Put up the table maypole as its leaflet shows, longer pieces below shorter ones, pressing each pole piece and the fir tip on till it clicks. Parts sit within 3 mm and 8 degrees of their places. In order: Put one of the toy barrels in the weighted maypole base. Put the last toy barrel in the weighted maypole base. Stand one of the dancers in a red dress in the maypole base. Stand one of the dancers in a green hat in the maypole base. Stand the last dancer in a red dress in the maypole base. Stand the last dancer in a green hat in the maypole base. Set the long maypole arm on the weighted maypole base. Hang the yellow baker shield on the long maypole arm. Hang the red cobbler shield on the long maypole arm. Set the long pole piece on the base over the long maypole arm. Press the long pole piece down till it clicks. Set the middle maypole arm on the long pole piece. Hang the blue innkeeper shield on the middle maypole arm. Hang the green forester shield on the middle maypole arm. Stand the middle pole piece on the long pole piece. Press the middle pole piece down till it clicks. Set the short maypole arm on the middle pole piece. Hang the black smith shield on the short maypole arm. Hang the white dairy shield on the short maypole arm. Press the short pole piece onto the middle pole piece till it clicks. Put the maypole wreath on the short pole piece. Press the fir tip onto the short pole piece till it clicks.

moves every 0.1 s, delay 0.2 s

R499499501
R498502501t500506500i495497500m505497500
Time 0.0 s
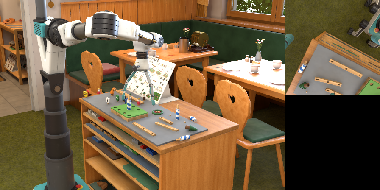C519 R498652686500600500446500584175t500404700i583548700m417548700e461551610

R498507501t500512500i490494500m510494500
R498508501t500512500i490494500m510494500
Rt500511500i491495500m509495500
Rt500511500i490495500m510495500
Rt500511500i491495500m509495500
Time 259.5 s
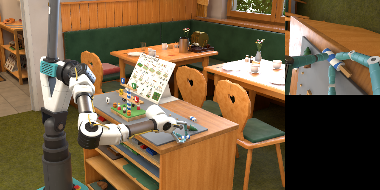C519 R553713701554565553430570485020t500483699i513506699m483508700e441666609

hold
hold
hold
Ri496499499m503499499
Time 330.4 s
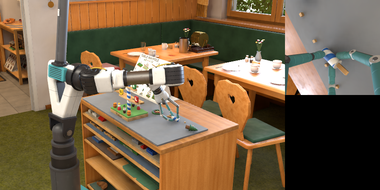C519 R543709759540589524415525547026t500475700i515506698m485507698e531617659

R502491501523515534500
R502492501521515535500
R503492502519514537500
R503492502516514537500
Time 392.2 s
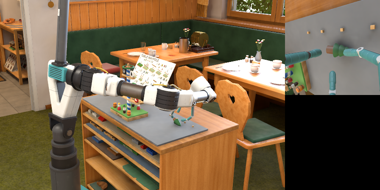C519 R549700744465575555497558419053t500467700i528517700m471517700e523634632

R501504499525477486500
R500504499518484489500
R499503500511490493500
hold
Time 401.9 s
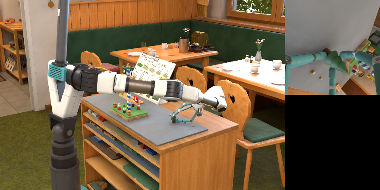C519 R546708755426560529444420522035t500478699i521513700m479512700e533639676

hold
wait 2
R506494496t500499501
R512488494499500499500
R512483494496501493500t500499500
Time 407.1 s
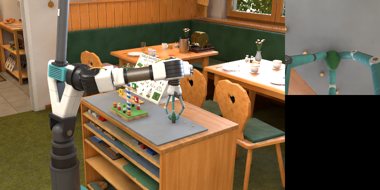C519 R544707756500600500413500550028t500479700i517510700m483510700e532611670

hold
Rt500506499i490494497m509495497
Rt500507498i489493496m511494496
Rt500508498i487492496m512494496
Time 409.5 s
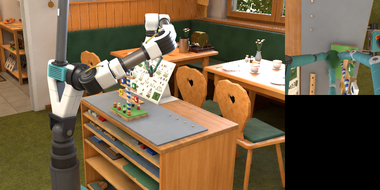C519 R506637775500600500403500475023t500482699i516509699m485508699e519579691

R438464531500479500500e474481542
R441473529500480500500e475485539
R454488523500485500500
R468501515500489500500
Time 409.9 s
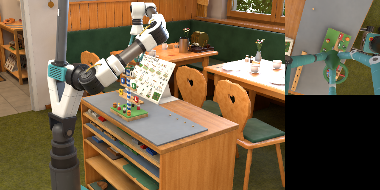C519 R486623786500600500412500452023t500482699i516509699m485508699e510571705

R483506508
hold
hold
hold
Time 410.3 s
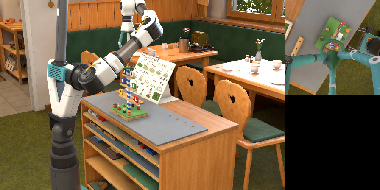C519 R476623791500600500418500442023t500482699i516509699m485508699e507570710

R499500500
R499500500
hold
hold
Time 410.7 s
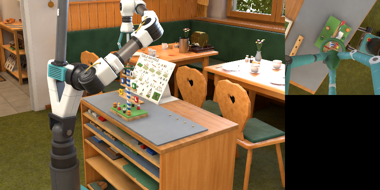C519 R476623791500600500419500442023t500482699i516509699m485508699e507570710

R499501500500500501500
R499503500499500502500
R499505500
R499505500
R498505500
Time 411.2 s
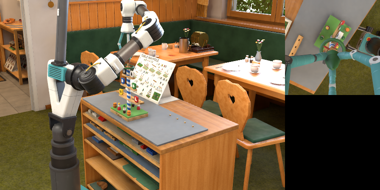C519 R476624791499600499419498442023t500482699i516509699m485508699e508571710

R498505500
R498505500
R498505500
R498505500
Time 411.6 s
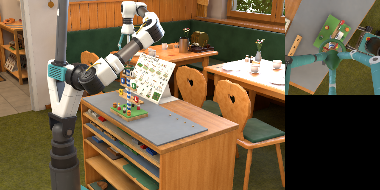C519 R476626791498600499419498442023t500482699i516509699m485508699e509572710

R498506500
R499506500
R499506500
hold
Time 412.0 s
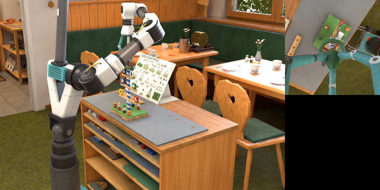C519 R476628791498600499419498442023t500482699i516509699m485508699e509573710

hold
hold
R499506500t501514496i480489492m519491493
R499508500t501515495i478487491m521490492
R499510500
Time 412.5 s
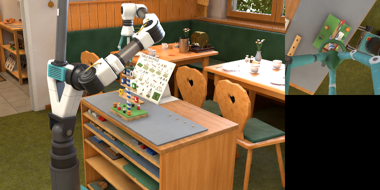C519 R476628791498600499419498442022t500482699i516509699m485508699e509573710

R499510500m521489491
R499509500
R499510500i478488491
R499510501t500515495m521488491
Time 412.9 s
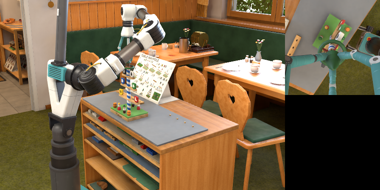C519 R476630791498600499419498442022t500482698i516509699m486508699e510574710

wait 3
R499505500
R499500500
R499498500
R499496500
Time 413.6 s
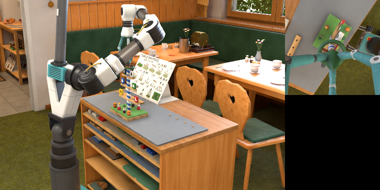C519 R476630791498600499419498442022t500482698i516509698m486508698e510574710

hold
R498496500
hold
hold
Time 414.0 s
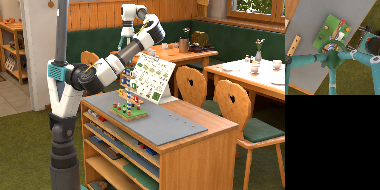C519 R476630791498600499419498442022t500482698i516509698m486508698e510574710

R498499499
hold
hold
hold
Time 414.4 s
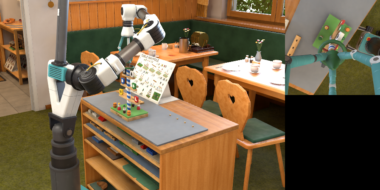C519 R476629791498600499419498442022t500482698i516509698m486508698e510574710

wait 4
Rt500514496i479487492m520489492
R498498500t500507498i490494497m510495497
R498497500t500499500i500501500m500500501
R498496500i501501500m499500500
Rt500499500i501501500m499501500
Rt500498500i501501500m499501499
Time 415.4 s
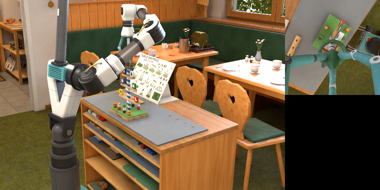C519 R476629791498600499419498442025t500481698i517510699m485509699e510574710

Rt500497499i502501499m498501499
Rt500489501i509505500m490506500
Rt500483501i513507500m485509500
Rt500483502i514508501m484509501
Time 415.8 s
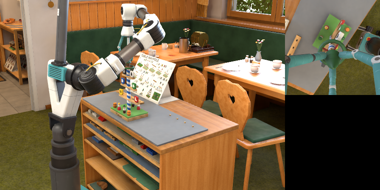C519 R476629791498600499419498442031t500478698i520511699m482510699e510573710

hold
Ri505503500
Ri502501500
hold
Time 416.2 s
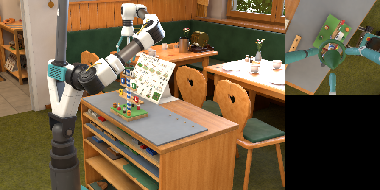C519 R476629791498600499419498442068t500459700i535520700m465520700e510573710

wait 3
R498493500
R498484500
R501470499
R505457498
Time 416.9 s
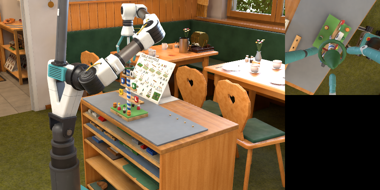C519 R476627791498600499419498442069t500459700i536520699m465520700e509573710

R520456492
R539467485e504494481
R554481480e509496471
R560492478e512500470
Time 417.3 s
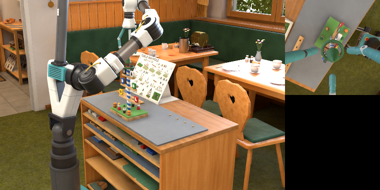C519 R482615789498600499419498442069t500459700i536520699m465520700e507569708

R551494481e510502476
R536490486e504498484
R520490492e500496492
R508491497e498496496
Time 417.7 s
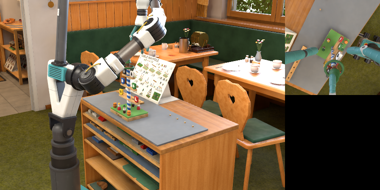C519 R499612782498600499419498442069t500459700i536520699m465520700e511569700

hold
hold
hold
R498499500500500500500
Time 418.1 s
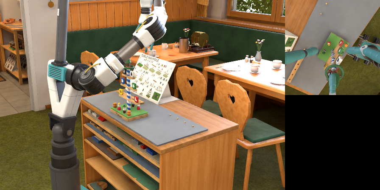C519 R502610782498600499419498442069t500459700i536520699m465520700e510567699

hold
hold
hold
hold
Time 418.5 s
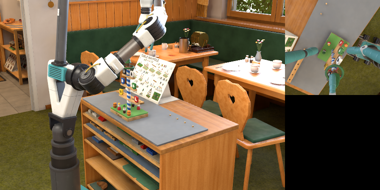C519 R502610782498600499419498442069t500459700i536520699m465520700e510567699

hold
hold
hold
hold
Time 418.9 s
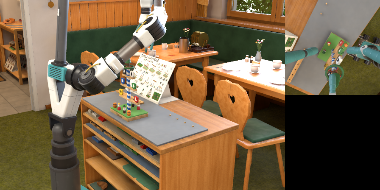C519 R502610782498600499419498442069t500459700i536520699m465520700e510567699

done
